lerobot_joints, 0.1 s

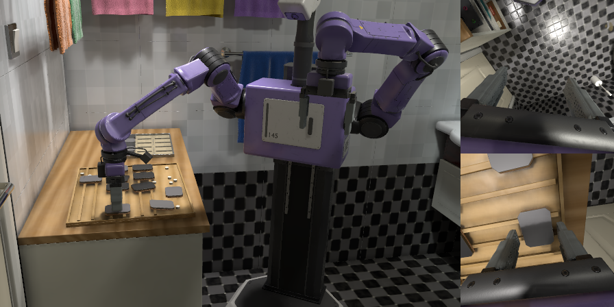R joints 127 -11 -34 82 59 -70 37, 567 -372 46, 0 0 -100, 81 59 0, 62. L joints 152 28 49 84 0 -116 77, 486 172 318, 0 0 -100, 0 100 0, 94. Torso joints 652. Base. Camera 1521 363 597, -87 -36 -33, -39 92 3
{"right_j1.pos": 127.1, "right_j2.pos": -11.4, "right_j3.pos": -34.4, "right_j4.pos": 81.6, "right_j5.pos": 58.5, "right_j6.pos": -70.2, "right_j7.pos": 36.8, "right_grip.pos": 66, "left_j1.pos": 152.2, "left_j2.pos": 27.6, "left_j3.pos": 48.6, "left_j4.pos": 83.7, "left_j5.pos": 0.4, "left_j6.pos": -116.5, "left_j7.pos": 76.7, "left_grip.pos": 100, "t1.pos": 652.2, "forward.pos": 0.0, "left.pos": 0.0, "turn_left.pos": 0.0}

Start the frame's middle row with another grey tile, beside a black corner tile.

{"right_j1.pos": 125.9, "right_j2.pos": -11.1, "right_j3.pos": -33.9, "right_j4.pos": 81.6, "right_j5.pos": 58.4, "right_j6.pos": -68.8, "right_j7.pos": 35.3, "right_grip.pos": 66, "left_j1.pos": 152.2, "left_j2.pos": 27.5, "left_j3.pos": 48.6, "left_j4.pos": 83.7, "left_j5.pos": 0.4, "left_j6.pos": -116.5, "left_j7.pos": 76.6, "left_grip.pos": 100, "t1.pos": 652.2, "forward.pos": 0.0, "left.pos": 0.0, "turn_left.pos": 0.0}
